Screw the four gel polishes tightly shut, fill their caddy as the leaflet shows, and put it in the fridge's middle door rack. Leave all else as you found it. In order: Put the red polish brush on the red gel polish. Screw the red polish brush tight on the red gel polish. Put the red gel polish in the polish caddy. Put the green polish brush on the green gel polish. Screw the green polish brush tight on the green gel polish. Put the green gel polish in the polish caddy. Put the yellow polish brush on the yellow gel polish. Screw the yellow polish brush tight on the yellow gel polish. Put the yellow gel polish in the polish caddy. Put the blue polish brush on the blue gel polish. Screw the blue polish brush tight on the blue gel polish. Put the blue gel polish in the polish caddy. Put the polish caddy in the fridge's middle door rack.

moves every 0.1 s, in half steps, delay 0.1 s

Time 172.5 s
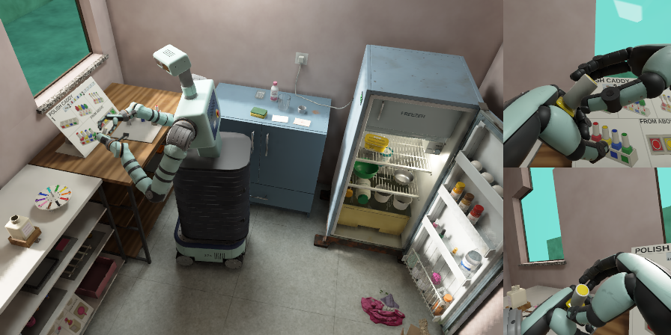C542 R316787631475535410409460510033t512516605i520562605m505562605e397823706 L308799636466545583586550508000t513486604i515479574m506468560e391820553

R506506499438522486500
R506504499462514492500e552518438
R504500498487506498500
hold
R501498503
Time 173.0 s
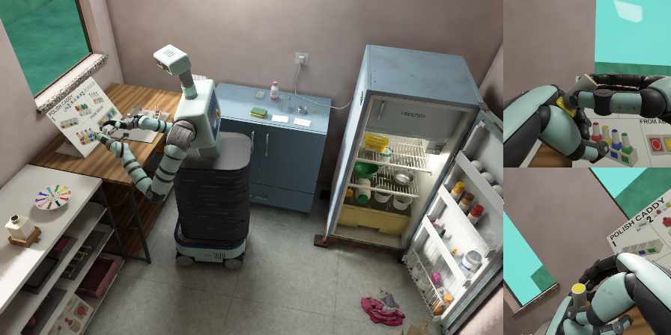C542 R317787631463498407409480536033t512516605i520562605m505562605e411828694 L309799635466545583586550509000t513486604i515479574m506468560e391820553

hold
hold
R503496499495498497500t500506500i500496500m500495500
R501496498492496495500
R500496500t500506500i500496500m500495500
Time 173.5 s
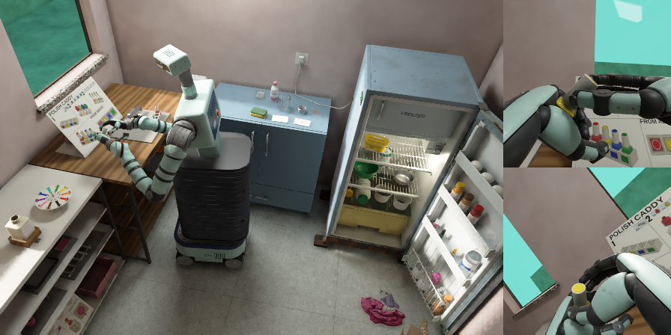C542 R317787631464497407409482536031t512518605i520561605m505561605e411828693 L308799636466545583586550508000t513486604i515479574m506468560e391820553

Rt500505500i500496500m500495500
Rt500504500i500496500m500495500
Rt500504500i500496500m500495500
Rt500505500i500496500m500495500
Rt500499500i500496500m500499500
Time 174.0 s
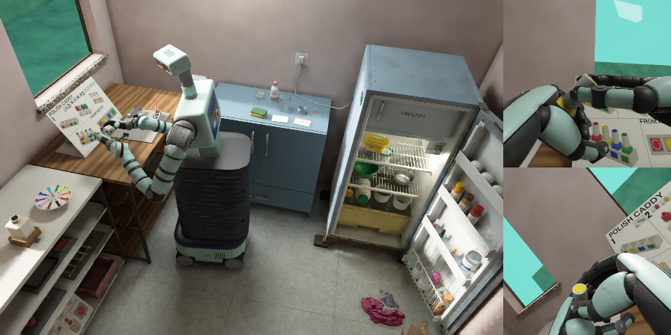C542 R316787631465495407408484536016t512525605i520554605m505553606e411828693 L308799636466545583586550508000t513486604i515479574m506468560e391820553

Ri500496500
Rt500503499i499500500m500498499
Rt501510498i499499500m500496499
Rt501515496i499497499m500494498
Rt501516495i499494498m499492497
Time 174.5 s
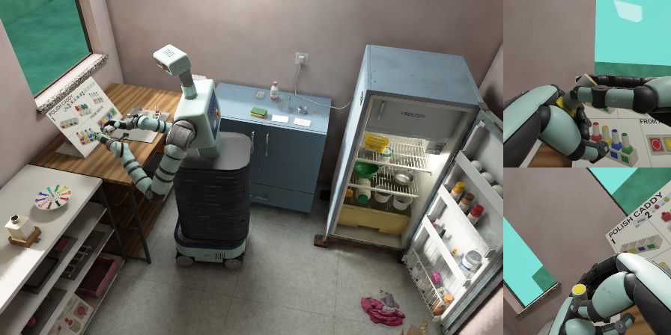C542 R316787631465496407408484536014t513525605i520552605m506552606e411828693 L308799636466545583586550508000t513486604i515479574m506468560e391820553

hold
Rm499491496 Lm500498497
Ri499494498 L502496501500498500500m500500499
Lt500501500m500499500
Li500499501m500499500
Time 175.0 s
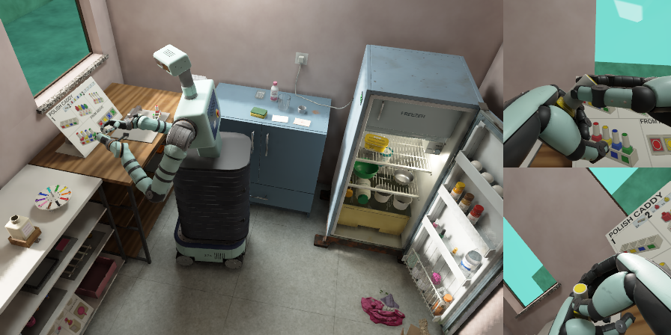C542 R316787631465496407408484536012t512527604i520551605m505552606e411828693 L308799636465545582586550509000t513486604i515479574m506469560e392820553

L503496499500502500500t500499500
Lt500497500
R504496505 L502498501t500498500i502491511m499499513
R511484517 Li503475524m498481535
R519468529501500498500e497498527 Li502468525m498468540
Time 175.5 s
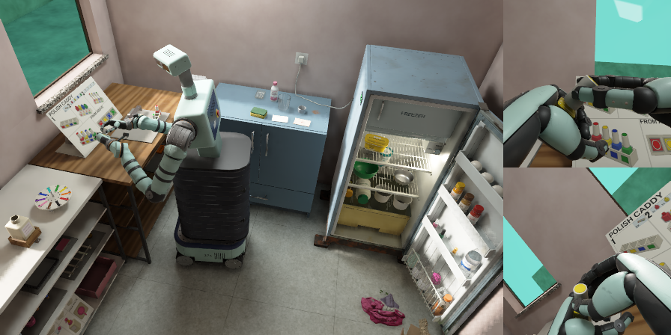C542 R316787631465496407408484536012t512527604i519551605m505552606e411828694 L308799636466545583586550509000t513485604i515477578m506469565e391820553

R528460545504498498500e488494562 Lt500501500i501472516m499475525
R533460562506496499500e483486599 Li500483507
R537480586512494496500e494476630 Li500491503m500496502
R538504603519492493500e512460654 Li500494502m500496502
R538512611522492493500e528438662 Li500496501m500495502
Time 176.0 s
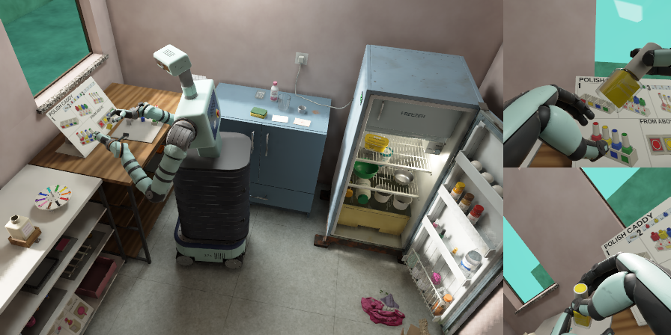C542 R324780646467502406407485533012t512527604i519551605m505552606e410826715 L308800636466545583586550509032t513485604i518441604m504441603e391820553

R538512611523490491500 Li500497500
R539514609523490491500 L503496499i500498500
R539516609523490491500 Lm500499500
R540514607523490491500 Lm500499500
R538512603520492491500
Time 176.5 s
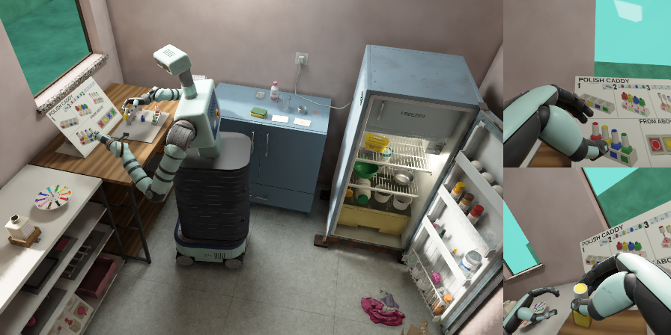C542 R335786677476525406403487521012t513527604i519551605m505552606e423799757 L308799636466545583586550508037t513486604i518436605m504436605e391820553

R533510593519492493500
R525510583519494493500
R524510580517496492500
R532512590519492493500e450302437
R537510601522490493500t500514496m500492497
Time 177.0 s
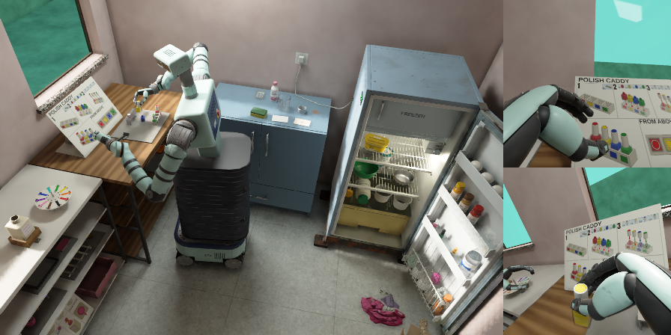C542 R343790703485543411401492513012t513527604i519551605m505552606e425733768 L308799636466545583586550508037t513486604i518436605m504436605e391820553

R541510610523490491500
R540518607523490491500
R534540594520492491500
R527560575516494494500
R516576541508496495500
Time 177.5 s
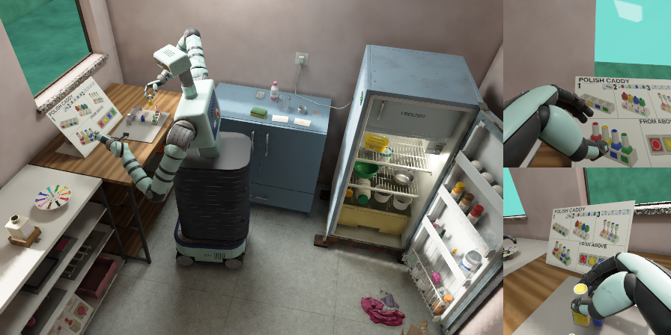C542 R353798731496561421400498504012t512527605i519551605m505552606e419714757 L308799636466545583586550508037t513486604i518436605m504436605e391820553

R508580510
R504562501
R503538502
R502516501
hold
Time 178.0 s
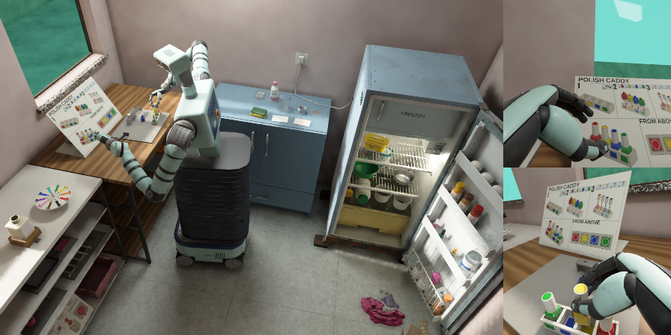C542 R355817737499563423400500501012t512527605i519551605m505552606e428736769 L308799636466545583586550508037t513486604i518436605m504436605e391820553

hold
R502496497502500501500
hold
hold
hold
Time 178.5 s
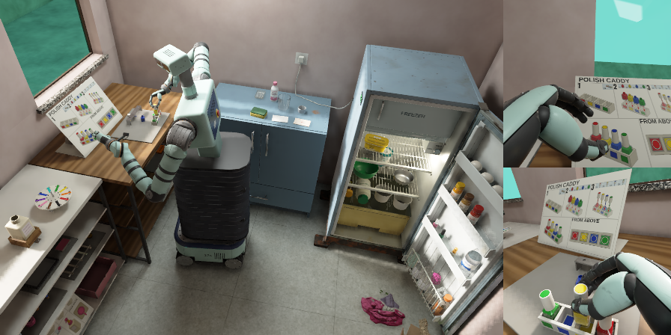C542 R355818737498564423400500502012t512527605i519551605m505552606e429738769 L308799636466545583586550508037t513486604i518436605m504436605e391820553

hold
R504494498
R505494496 L502496497
R503494495
hold
hold
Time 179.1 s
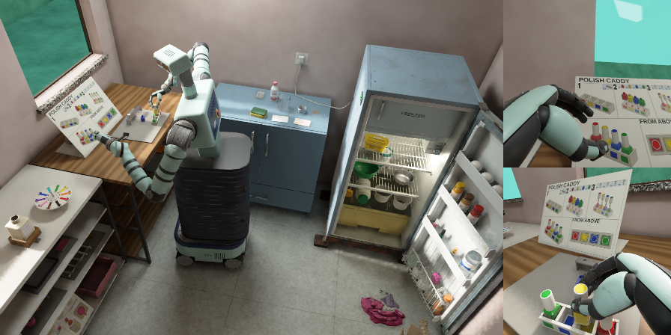C542 R355817736498564423400500502012t512527605i519551605m505552606e428737769 L308799636466545583586550508037t513486604i518436605m504436605e391820553

hold
R504496498504506501500
R504500498509510501500
R505500496509510501500 L502498497
R505500496507508500500
hold
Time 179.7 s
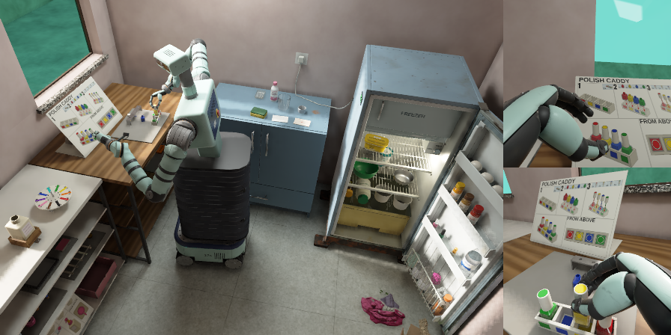C542 R355818736493568427400499508012t512527605i519551605m505552606e425732767 L308799636466545583586550509037t513486604i518436605m504436605e391820553

hold
hold
R503494499502500501500
hold
R503498499
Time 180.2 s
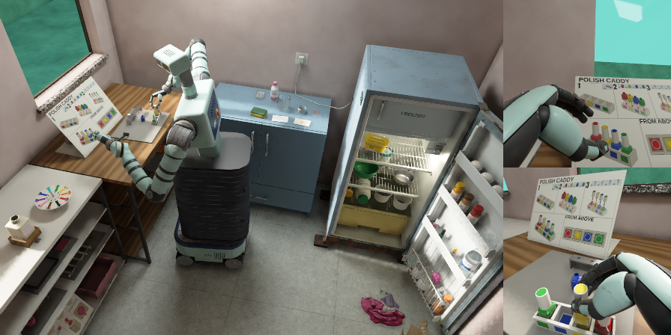C542 R355819736492569428400499509012t512527605i519551605m505552606e424731767 L308799636466545583586550508037t513486604i518436605m504436605e391820553

R503502499
R503504499
R504504498
R504504498
R502504497
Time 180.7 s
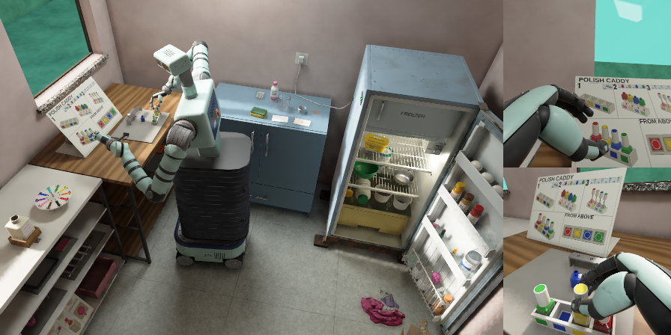C542 R355821736493569428400499509012t512527605i519551605m505552606e427735768 L308799636466545583586550508037t513486604i518436605m504436605e391820553

R504504498
R504504498
R504506498
R504506498
R503504499
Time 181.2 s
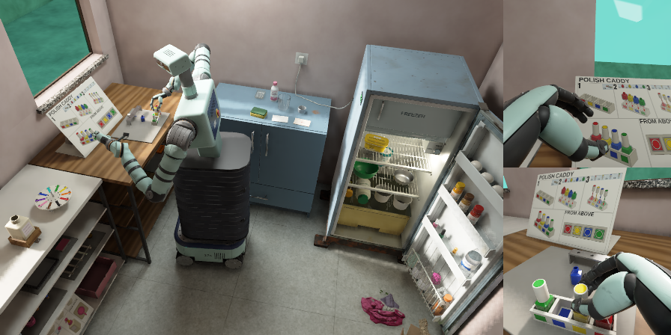C542 R355823736493569428400499509012t512527605i519551605m505552606e430740770 L308799636466545583586550508037t513486604i518436605m504436605e391820553

R501504498
R502502497
hold
hold
R503496499t500510497i500495498m500493497
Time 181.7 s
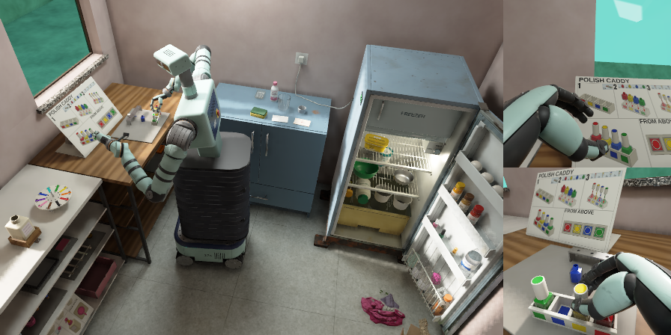C542 R355825736492569428400499509012t512527605i519551605m505552606e431743770 L308799636466545583586550508037t513486604i518436605m504436605e391820553

Rt500503499i500498499m500498499
Rt500499500i500501500m500501500
Rt500499500i499502500
Rt500499500i499502500m500502500
R504492498t500498500i500502500m500502500
R503480499t500494499i500505500m500506499
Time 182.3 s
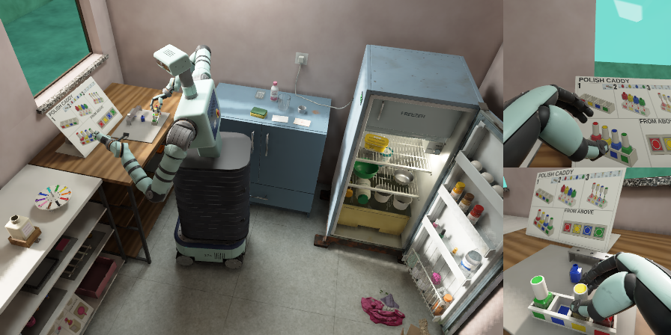C542 R355825736492569428400499509016t512525605i519553605m506554606e431743770 L308799636466545583586550508037t513486604i518436605m504436605e391820553

R503468499501498498500t500493499i500507500m500507499
R499462497503494499500t500495500i500505500m500505500
R491464496502490504500
R478474497508480510500
R470486502513472513500t501500500
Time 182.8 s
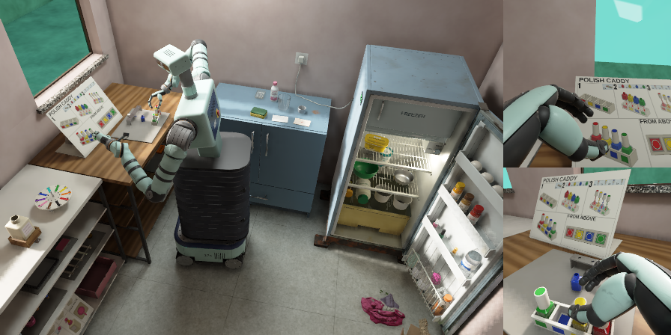C542 R354818736495570429400498505029t512518604i519560605m506561605e426733768 L308799636466545583586550509037t513486604i518436605m504436605e391820553

R467492503513470516500
R462496499515466517500
R458500499519462519500
R452504500521458523500
R450508501521454526500
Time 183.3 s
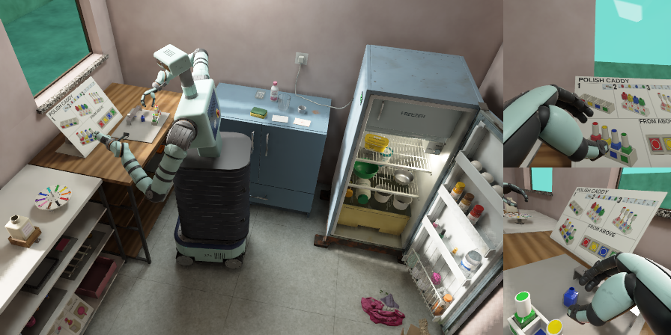C542 R344817737505579439405484472030t513518604i519560605m506561606e426751771 L308799636466545583586550508037t513486604i518436605m504436605e391820553

R448510502521452526500
R446508503523450527500
R444504502522448529500
R447502501519450529500
R452502500520456532500
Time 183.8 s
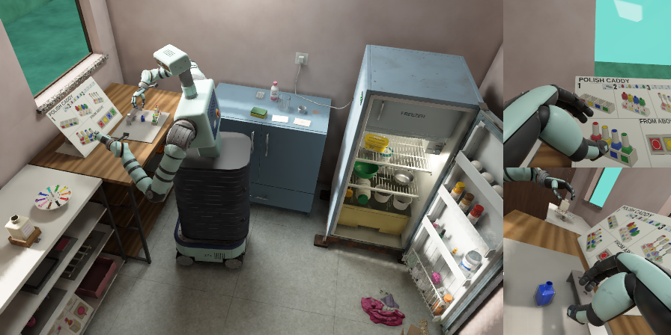C542 R328821739507591459435473429030t513518604i519560605m506561606e407767767 L308799636466545583586550509037t513486604i518436605m504436605e392820553

R461502498523464539500
R472500496528474545500
R488498490538490541500
R499496487541502532500
R489496495521492504500
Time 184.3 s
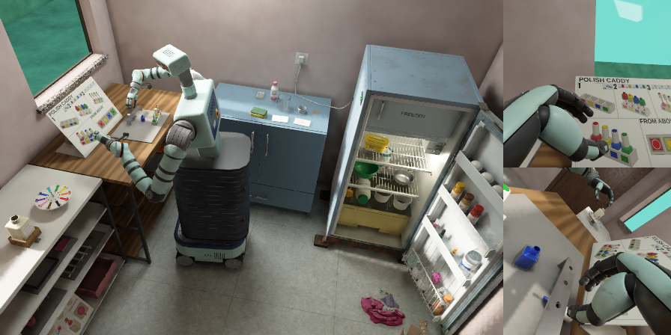C542 R318823739483597484469479407030t513518604i519560605m506561606e401769765 L308799636466545583586550508037t513486604i518436605m504436605e392820553

R473500504498476477500
R471502508490476472500
R481498504491484477500
R494494501494492487500
hold
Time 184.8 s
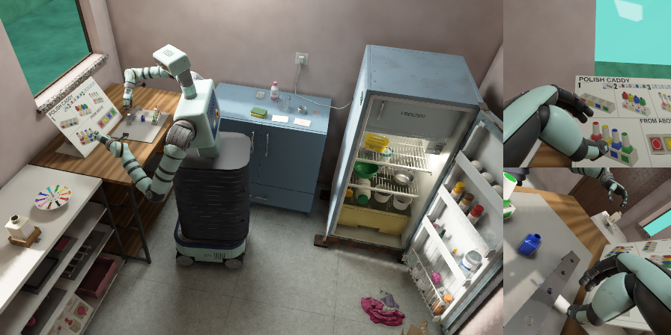C542 R312824740495599485482485403030t513518604i519560605m506561606e386769757 L308800636466545583586550508037t513486604i518436605m504436605e391820553

hold
R502496497
R501500496t500501500i501499500m500498500
R500516493t500504499i500499500m500497499
R501532491t500501500i500499500m500499500
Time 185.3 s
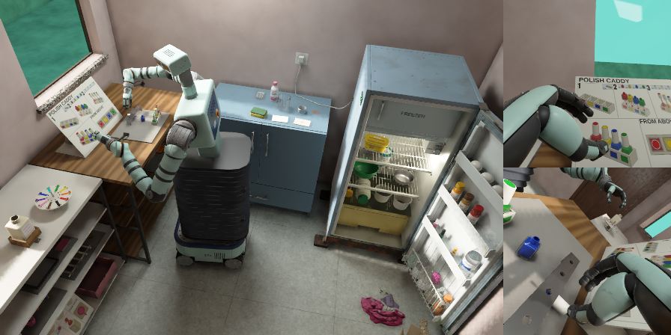C542 R312824740497599484482484403029t513518604i520560605m506561606e384769756 L309799636466545583586550508037t513486604i518436605m504436605e392820553

R503536492
R503532492
R500528493
R500524493
R503514495
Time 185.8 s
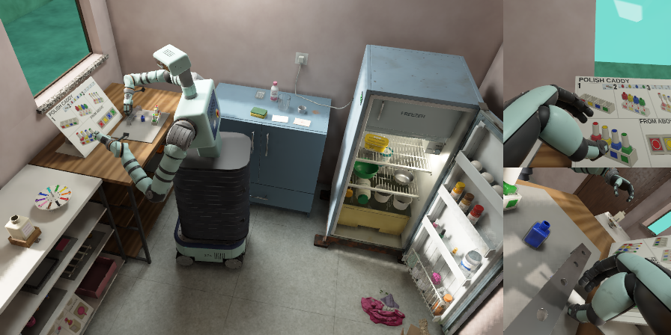C542 R312833739498599484482484403027t513519604i520559605m506559606e382774753 L308799636466545583586550508037t513486604i518436605m504436605e392820553

hold
hold
Rt500502500i500498500m500496500
R501496498t500505500i500496500m500494500
Rm500494500
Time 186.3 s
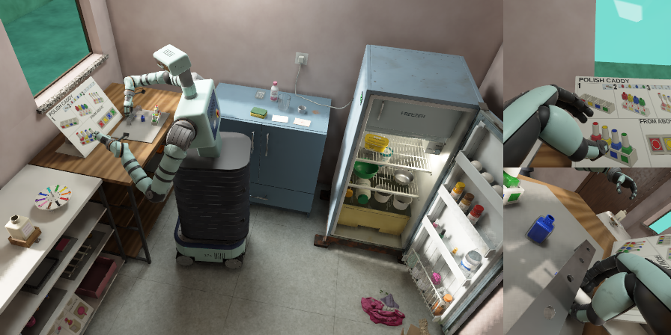C542 R312836738497599484482484403025t513520604i520558605m506557606e382775752 L308799636466545583586550508037t513486604i518436605m504436605e392820553

Rt500504500i500496500m500494499
Rt500504500i500496500m500494499
Rt500504500i500496500m500494500
Rt500499500i500496500m499500500
Rt500502499i501500500m499499499
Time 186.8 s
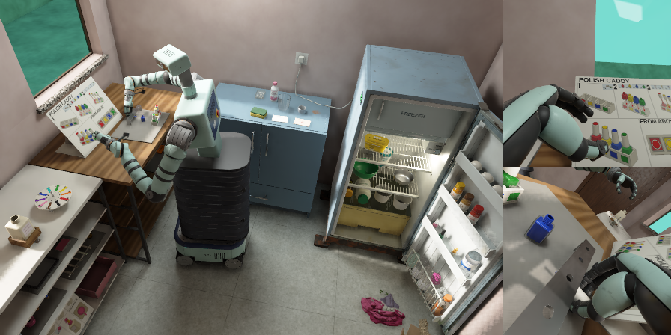C542 R312836738497599484482484403015t513524605i520552605m506551606e382775752 L308799636466545583586550508037t513486604i518436605m504436605e392820553

Rt500507498i500499499m500497498
Rt501512497i499498499m500495498
Rt501513497i499495499m500494498
hold
Rt500510497i499495498m499493497
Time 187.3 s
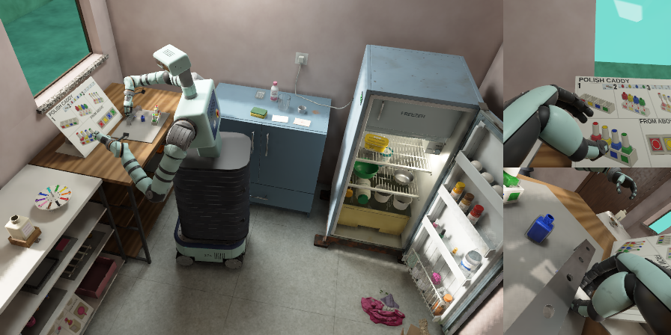C542 R312836738497599484482484403013t513526604i520552605m506551606e382775752 L308799636466545583586550508037t513486604i518436605m504436605e392820553

hold
hold
R503492495506506513500
R504486493514514526500
R507478493520520539500
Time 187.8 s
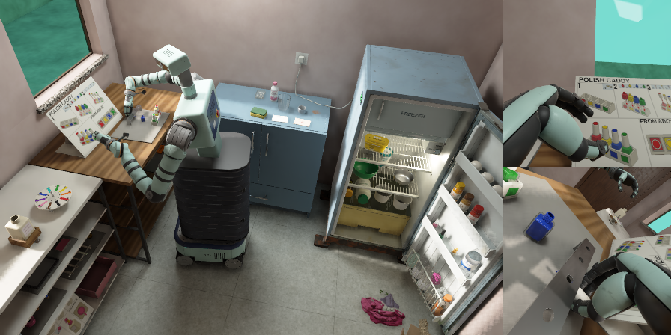C542 R312835738491599488480487403013t513526604i519552605m505551605e385775754 L308800636466545583586550508037t513486604i518436605m504436605e392820553

R507472490523522549500
R504470493515512546500
R500474500505494537500
R488488511491472518500
R478492519481460507500
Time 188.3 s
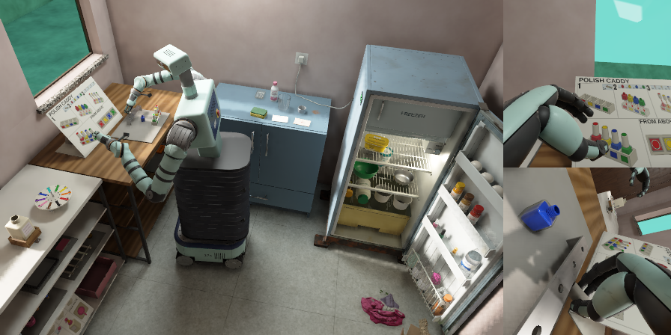C542 R311829738455590501478490403013t513526604i519552605m505551605e404773765 L309799636466545583586550508037t513486604i518436605m504436605e392820553

R485480509486472517500
R496468499501494532500
R507460497507504533500
R515460495506502528500
R518460495505502518500
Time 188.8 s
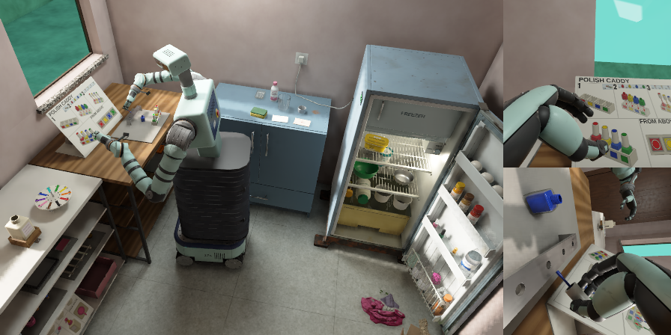C542 R308821740436577490496484401013t513525604i519552605m505551605e406776765 L309799636466545583586550508037t513486604i518436605m504436605e392820553

R520460491
R528454490501500496500
R536448481497502486500
R538452453493510474500
R534466422490516460500
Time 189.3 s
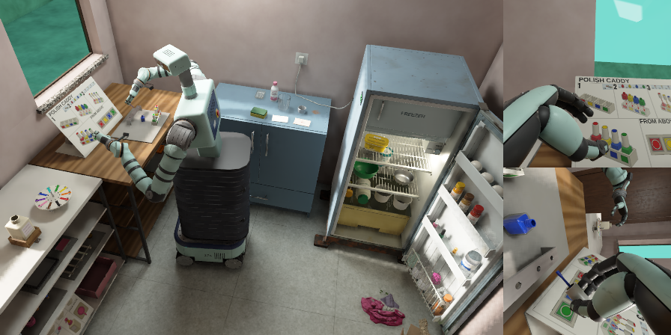C542 R315811736440580492493484401013t513525604i519552605m505551605e412767768 L308799636466545583586550508037t513486604i518436605m504436605e391820553

R519488400486522455500
R505512386485528454500e448506485
R500522383483528453500e436522477
R500526386483528456500e432526472
R501548407488524464500
